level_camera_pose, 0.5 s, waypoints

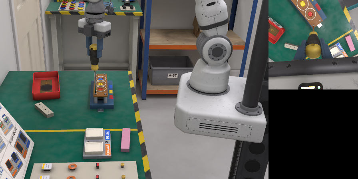R -128 462 1202, -1 100 0, 88 1 -47, 31. Base. Camera 691, 2 45 89, 100 -4 0
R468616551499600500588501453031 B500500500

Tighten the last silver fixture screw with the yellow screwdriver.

R468616552499600500492500400000
